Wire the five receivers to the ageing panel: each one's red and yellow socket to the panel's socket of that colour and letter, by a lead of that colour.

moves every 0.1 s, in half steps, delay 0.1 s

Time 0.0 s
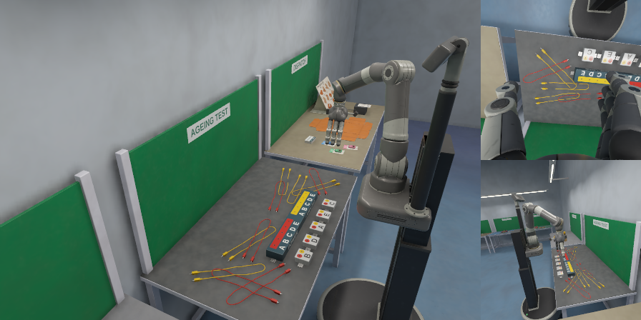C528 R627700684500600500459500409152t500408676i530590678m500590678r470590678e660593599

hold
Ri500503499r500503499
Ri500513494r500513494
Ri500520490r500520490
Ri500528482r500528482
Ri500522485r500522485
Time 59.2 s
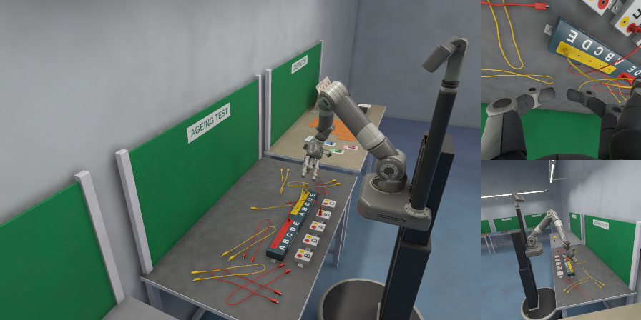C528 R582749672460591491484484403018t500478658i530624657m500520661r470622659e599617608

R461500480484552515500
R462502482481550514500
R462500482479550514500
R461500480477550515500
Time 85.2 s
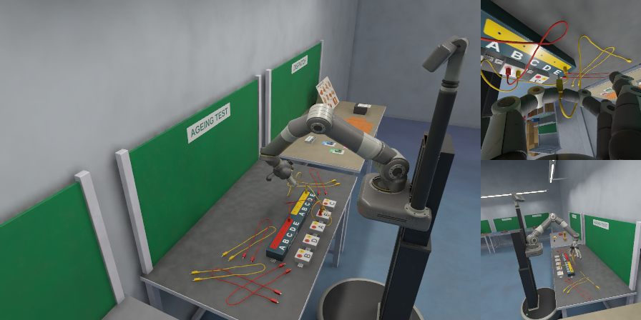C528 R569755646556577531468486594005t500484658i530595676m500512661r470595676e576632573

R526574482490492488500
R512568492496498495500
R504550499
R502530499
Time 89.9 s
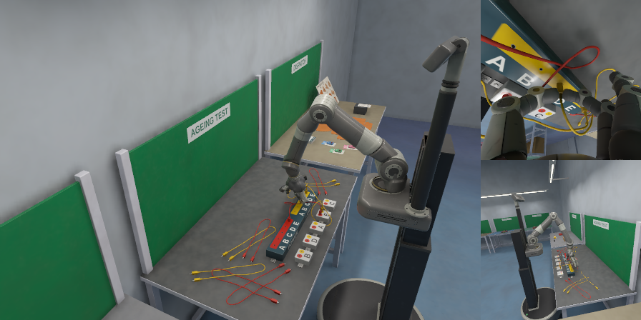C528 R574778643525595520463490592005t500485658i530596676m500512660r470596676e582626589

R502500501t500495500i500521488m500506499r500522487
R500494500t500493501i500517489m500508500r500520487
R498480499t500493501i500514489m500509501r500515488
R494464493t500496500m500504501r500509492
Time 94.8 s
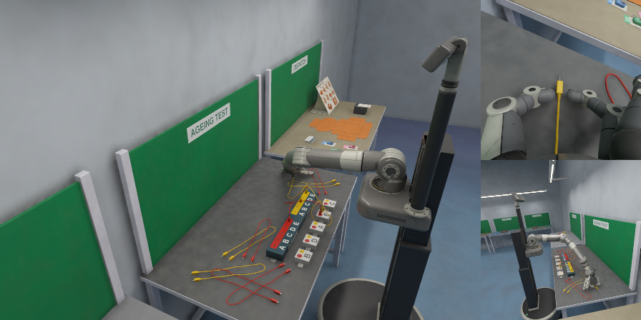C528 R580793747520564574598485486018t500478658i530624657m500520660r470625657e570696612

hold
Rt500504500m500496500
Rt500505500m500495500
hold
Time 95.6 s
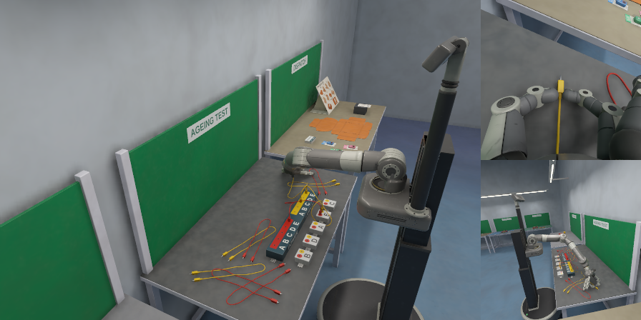C528 R580793747520564574598486486006t500484658i530624657m500513660r470625657e570696612

Rt500502498i500498502m500496497r500499501
Ri500496504r500497502
Rt500504498i500495504m500495498r500496503
Ri500494505m500494498r500496503
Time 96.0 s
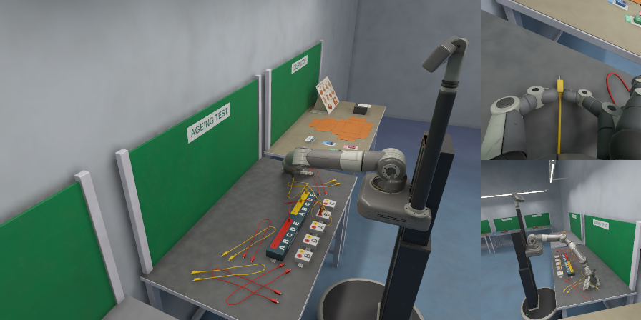C528 R580793747520564574598485486005t500484658i530621660m500512659r470623659e570696612

R500498500t500504498i500495504m500493497r500493506
R500496500t500505498i500495504
R500488500t500505497i500496503m500492495r500493506
R500480500t500506497i500496503m500491495r500495504
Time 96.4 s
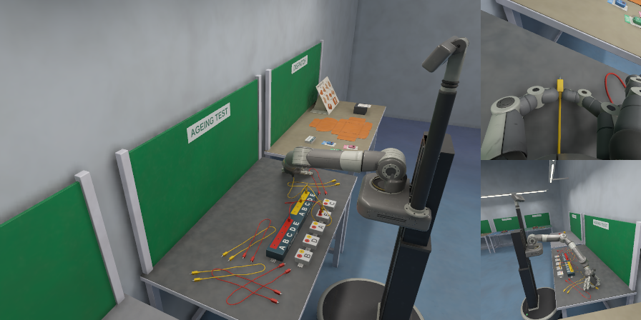C528 R581792747520564574598485486005t500484658i530615665m500512660r470617663e569695612

R500472500i500496502m500490495
R500470500
R500480500t500508496i500497502m500489494r500498501
Ri500498502m500488493
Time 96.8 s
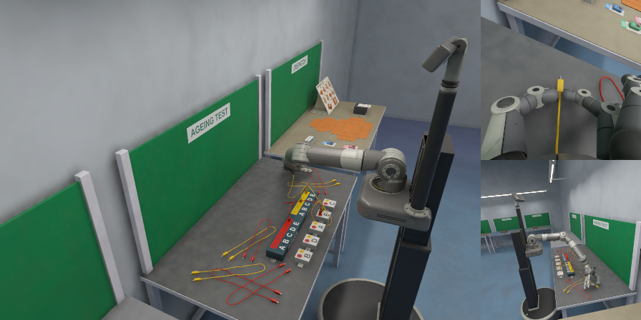C528 R580786747520564574598486486005t500484658i530611667m500511660r470614666e569690612

Rt500509495i500497502m500487493r500497502
Ri500497502r500495503
Rt500510494i500497502m500486492r500495503
hold
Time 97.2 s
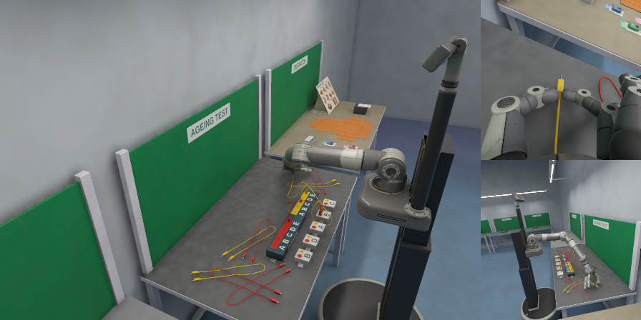C528 R580787747520564574598486486004t500484659i530608670m500511660r470609669e569690612

Rt500511493i500497502m500484491r500496502
R500496500i500496502r500496502
R500488500t500512493i500496502m500483490r500495503
R499474498t500512492i500495503m500482489r500494504
R499454496t500512493i500494503m500483490r500493504
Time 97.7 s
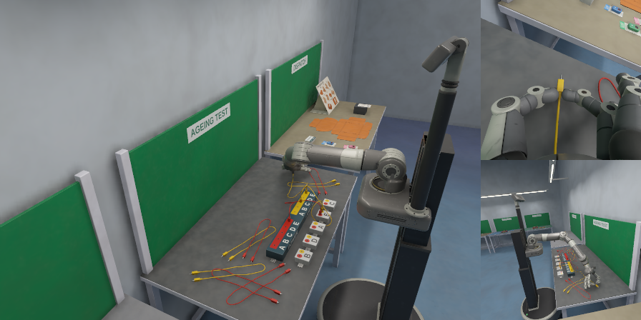C528 R580785747520564574598485486004t500484659i530604672m500511660r470604671e569688611

R497434488497504505500t500511493i500493503m500484491r500493503
R491420467493510510500r500495502
R485412446486514517500i500496502m500485491r500496502
R478410423478520523500
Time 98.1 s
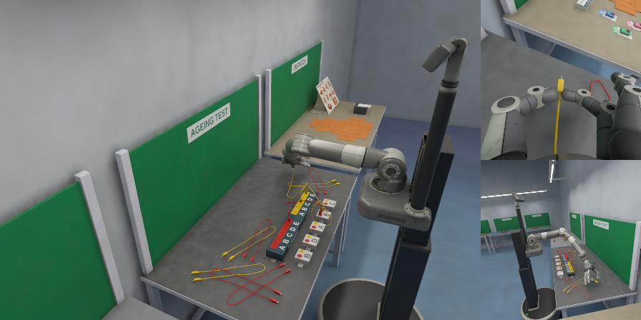C528 R579770742520567571598490482004t500484659i530596675m500511660r470597675e569668607

R480416410473524531500
R483426397470528534500
R489440389467532537500t500510493
R497460388465532539500
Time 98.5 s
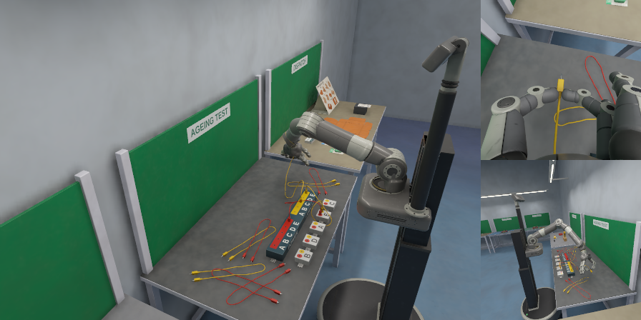C528 R575753721514584553593508464004t500484659i530595676m500511660r470595676e576640600

R508478391464532540500e573396502
R520492396464532540500
R529498400464532540500
R538500402464532540500
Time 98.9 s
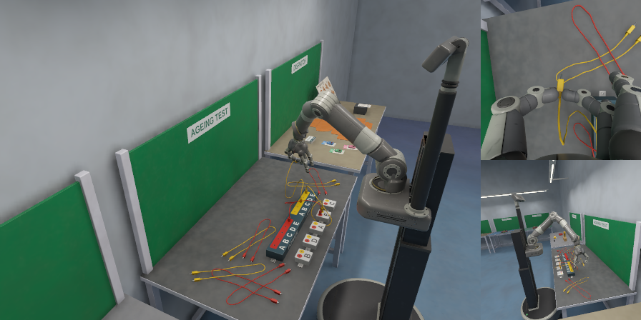C528 R578749697496596529577521440004t500484659i530595676m500511660r470595676e593619601

R547500403464532540500
R558502406464532540500
R568502410464530540500
R580506415464530542500
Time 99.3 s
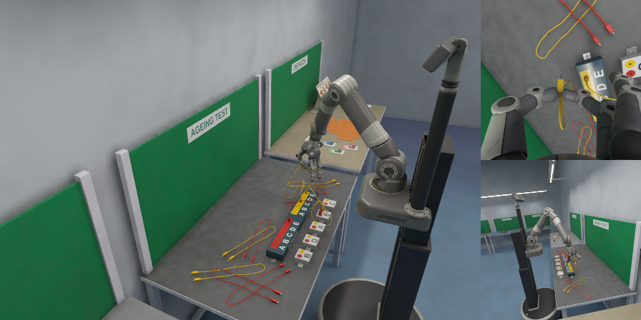C528 R588749675472596508553522418004t500484659i530595676m500511660r470595676e614607607

R587512419465532539500m500486492
R587528427467530537500
R583544434470526534500
R573568450475520528500e527568615
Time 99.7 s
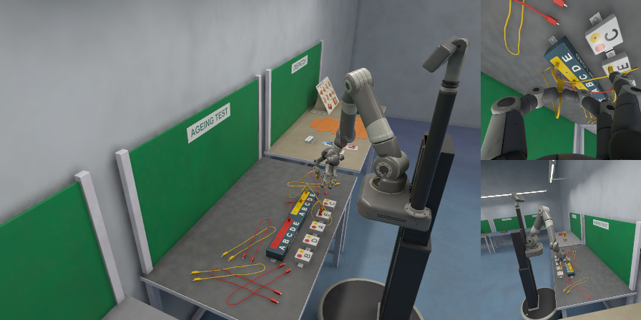C528 R606753658447585495528512405004t500484659i530595676m500511660r470595676e628608621

R560586464481516522500
R539588476487510514500e532588605
R519576488e528572575
R509554495499502502500e509550545
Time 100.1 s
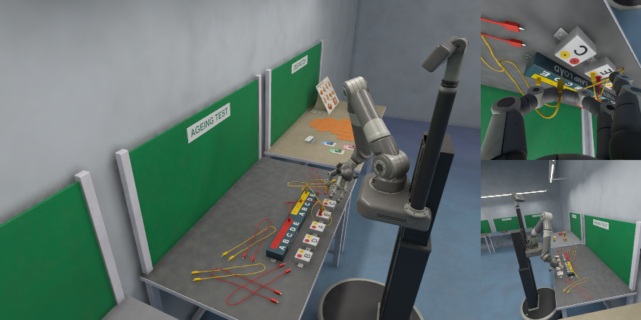C528 R616770651435575492517504401004t500484659i530595676m500511660r470595676e633626643

R501534498e499532525
R500516500e498512509
hold
hold
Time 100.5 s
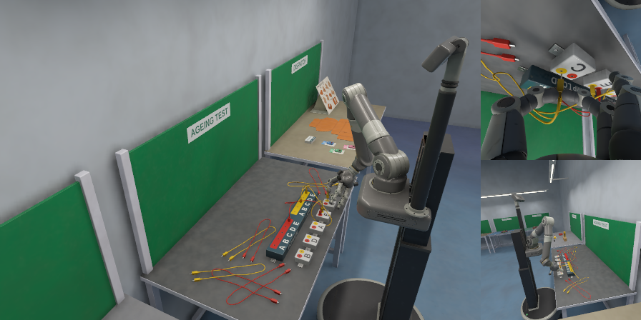C528 R617777651434575492516504401004t500484659i530595676m500511660r470595676e633631647

hold
R500502500502496501500
R501504502504494505500
R501504502
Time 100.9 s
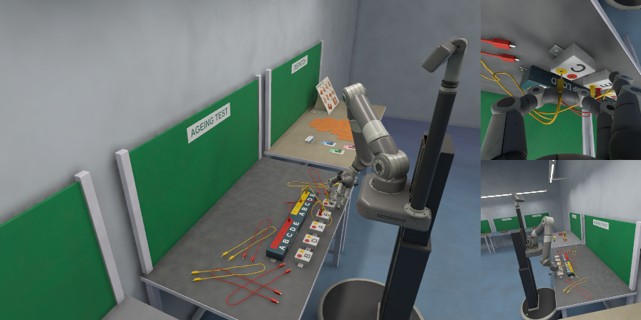C528 R617777651434575492518505402004t500484659i530595676m500511660r470595676e634632648

R500506500501498502500
R499506498
R499506498
R500504500
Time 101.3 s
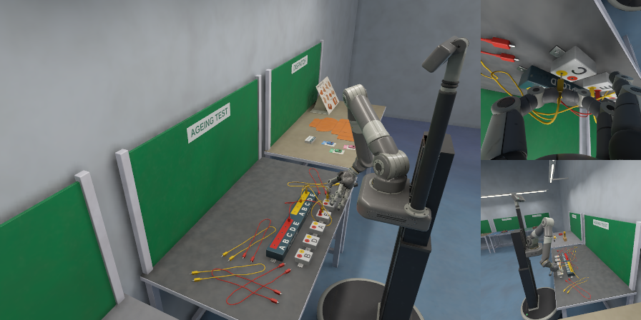C528 R617778651433573491519506402004t500484659i530595676m500511660r470595676e635633649

R500504500
hold
hold
R501502502t500512492m500484490
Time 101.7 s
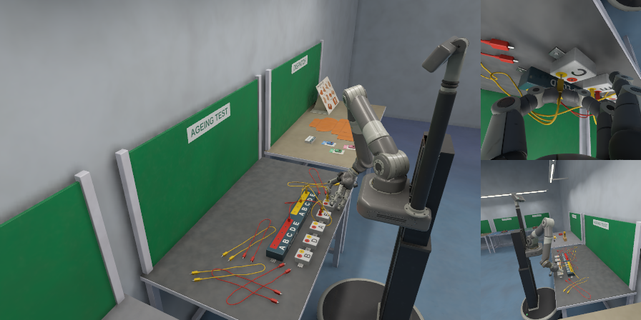C528 R617779651433573491519506402004t500484659i530595676m500511660r470595676e635634649

R501506502t500515490m500479487
R500504500501502489500t500516489m500478486
R499502498504502478500m500477486
R495500497504502472500t500517489
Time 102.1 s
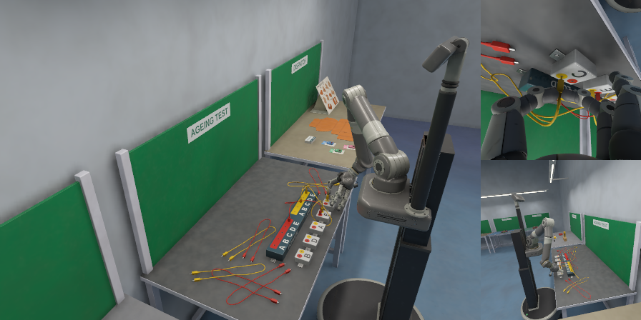C528 R617779651437577492519506402004t500484659i530595676m500511660r470595676e630631646

R495500497504502470500
R496502499504502472500m500477485
R498502499506502471500
R498502499506502469500
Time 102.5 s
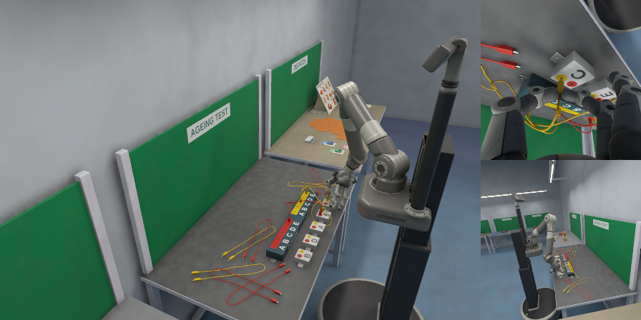C528 R617779651454589496518505402004t500484659i530595676m500511660r470595676e618625635

R495504497504502472500
R498508499503500482500
R500512500
R502512499499500498500
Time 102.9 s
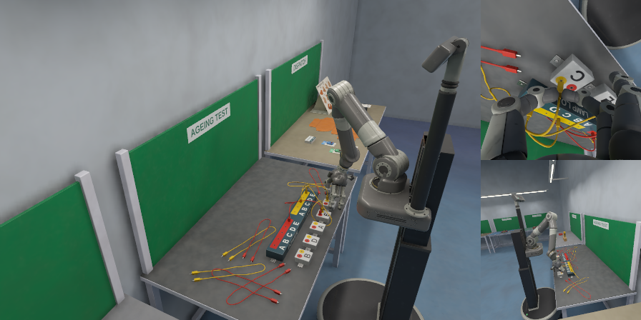C528 R617780651468595499519506402004t500484659i530595676m500511660r470595676e610623628

R500514500
R498518499
R498520499
R496520499
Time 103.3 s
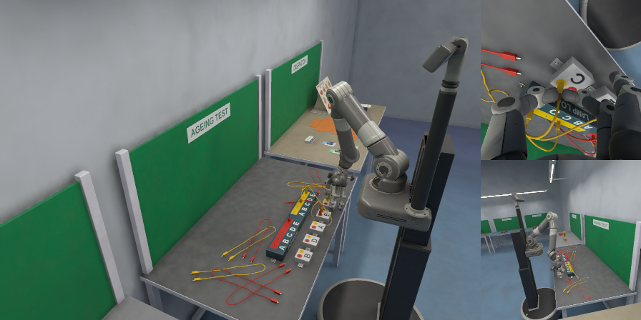C528 R617782651469595499518506402004t500484659i530595676m500512660r470595676e610625629

R498520499
hold
hold
Rt500516491
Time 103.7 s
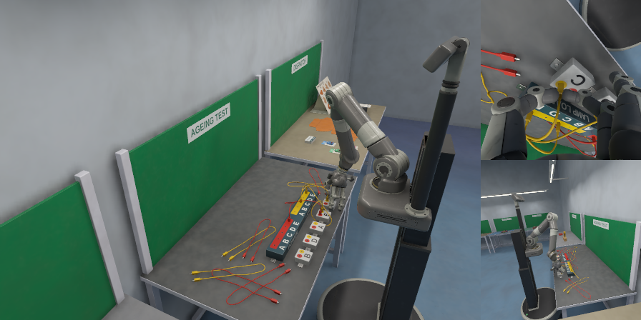C528 R617782651468595500518506402005t500484658i530595676m500512659r470595676e609625629

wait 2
R498514499
R498508499t500512494m500481490
R498504499t500504498m500493497
R498502499t500499500m500501500
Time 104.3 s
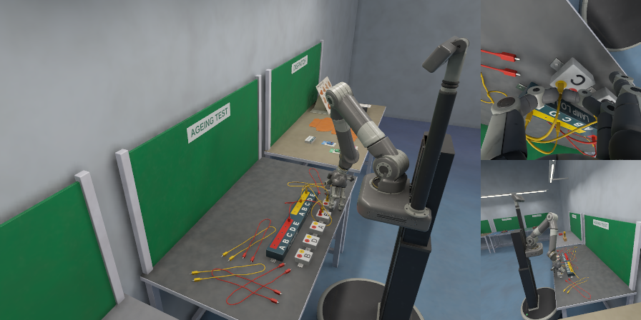C528 R617782651469595499518505402005t500484658i530595676m500512660r470595676e609625629

R498500499t500498500m500502500
R498496499t500496500m500504500
R502482499t500495500m500505500
R509464502t500495500i500514492m500506500r500515492
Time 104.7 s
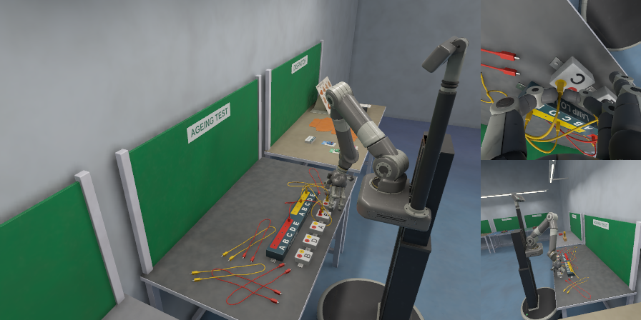C528 R617780651469595499519505402011t500481658i530595676m500515660r470595676e610623628

R511440509i500519489r500517491
R509422518i500520488r500521487
R506408536i500518488r500516489
R503406545r500513490
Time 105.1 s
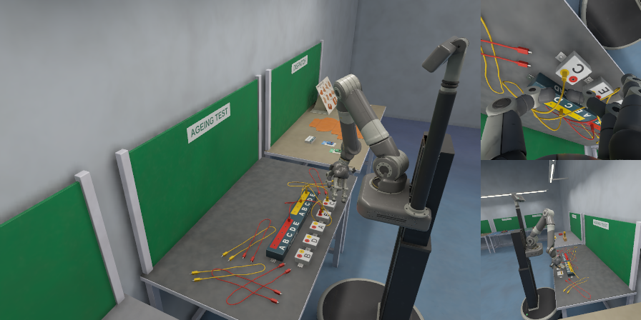C528 R619764655469595499518506402018t500478658i530616664m500519660r470616664e618610617

R501440533i500508493r500508493
Rr500504496
Ri500502498r500503497
R498500501i500505496r500503497
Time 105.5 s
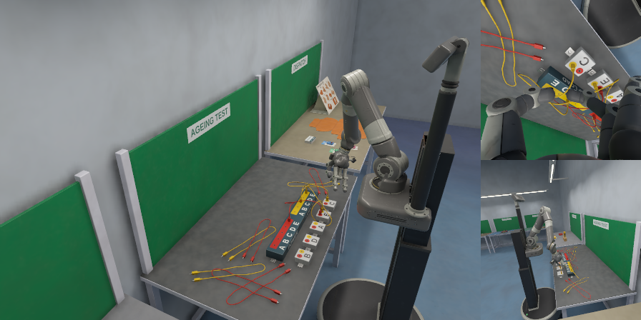C528 R619757659469595499519505402018t500478658i530620661m500519660r470620661e620606613

Ri500505496r500503497
R500492500r500503497e502490501
R500478500r500503497e501476502
R500462500r500503497e500462500
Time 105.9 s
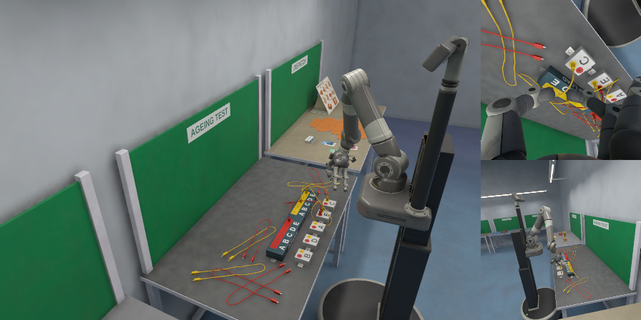C528 R619754659469595499519505402018t500478658i530624658m500519660r470619662e620604612

R500452500e501454496
R500448500r500503497e504452491
R500454500r500503497e503456495
R500462500e498460501
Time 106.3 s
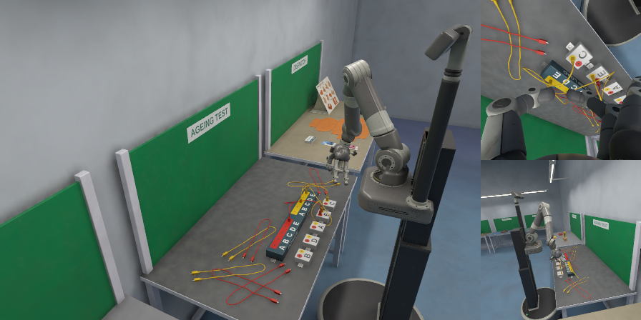C528 R619743659469595499519505402018t500478658i530623658m500519660r470616664e621594611

R500462500r500505496e499462502
R500462500e500460500
R500460500e500460500
R500462500r500505496e499462502
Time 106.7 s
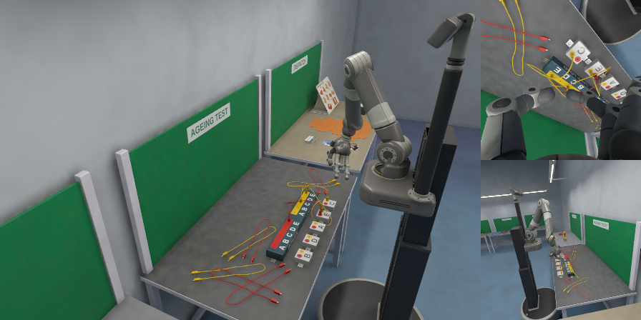C528 R619734659469595499519505402018t500478658i530623658m500519660r470620661e621585611

R500470500r500504496e496466507
R500484500e495478512
Rr500504496
Rr500503497
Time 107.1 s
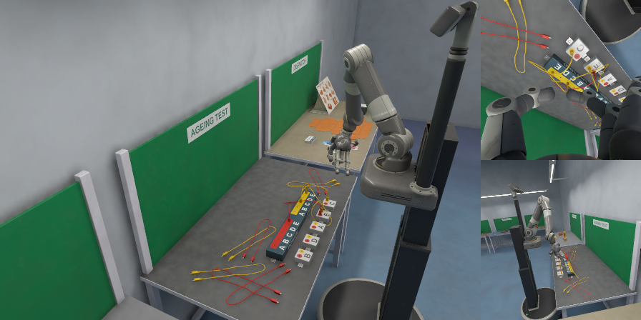C528 R619730659469595499519505402018t500478658i530623658m500519660r470621661e620580613

hold
hold
Rr500503497
R494500495502494499500
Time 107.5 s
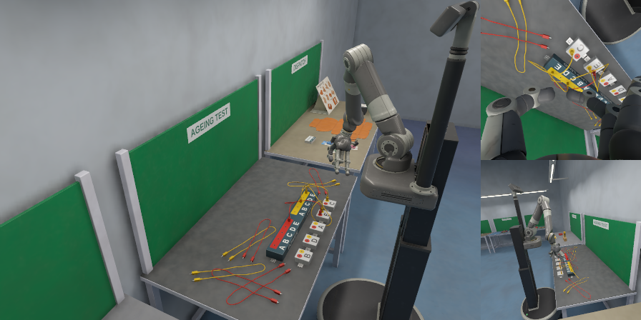C528 R619730659469595499519505402018t500478658i530623658m500519660r470620661e620580613

R487500489502486501500r500503497
R476498480504474501500r500503497
R465498473506462500500r500503497
R452500464509450502500r500506494
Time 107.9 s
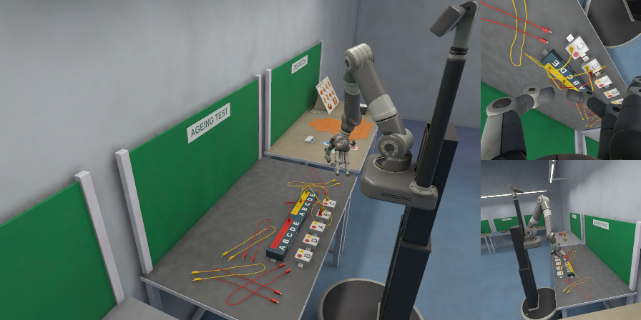C528 R614730655469595496537509407018t500478658i530623658m500519660r470618663e620579610

R444500458509442504500
R441500455511438503500
R441500455510438505500
R441500453510436507500
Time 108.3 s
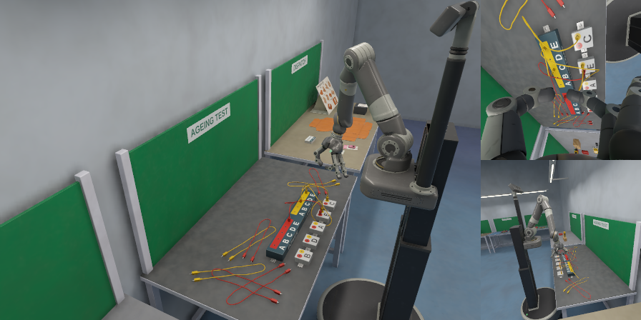C528 R601730645470595490574517435018t500478658i530623658m500519660r470619662e619578606

R441500455510436507500
R441500455509438510500
R441500455507438510500
R442498456508438512500
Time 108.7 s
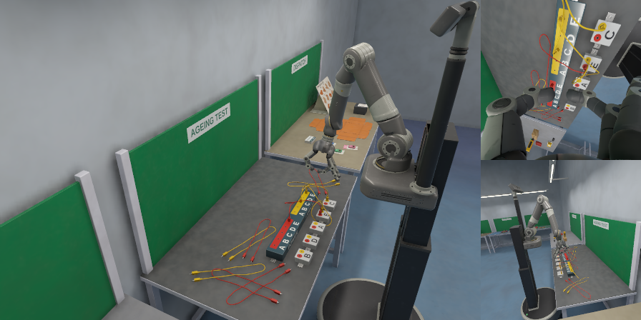C528 R588730635470594482594526478018t500478658i530623658m500519660r470619662e618577604

R440498457508438514500
R439500455508440514500
R441500453508440514500
R439500455509440516500
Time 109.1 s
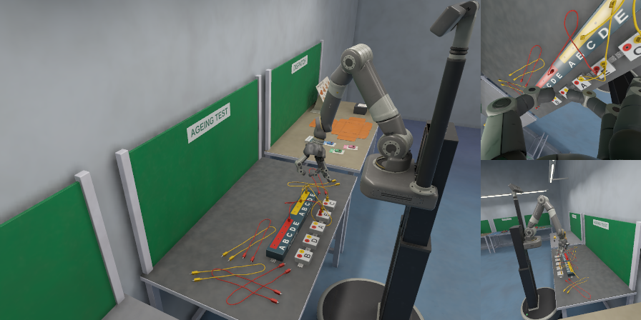C528 R575730625471592474590535525018t500478658i530623658m500519660r470619662e615578603

R439500455507440519500
R439500455506442519500
R441500455506444521500
R441500455507444523500
